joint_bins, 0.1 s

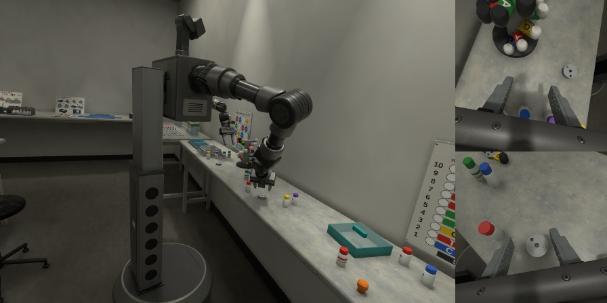R joints 47 79 -116 120 14 -14 -127, 336 -361 57, 51 44 -74, 65 -76 0, 58. L joints 80 42 -103 82 -50 22 -144, 550 239 136, -6 -54 -84, -99 11 -1, 58. Torso joints 843. Base. Camera -413 -1085 467, 57 79 -24, 82 -56 9

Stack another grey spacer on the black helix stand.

127 129 128 127 129 130 127 134 128 128 128 128 128 128 128 133 128 128 128 128
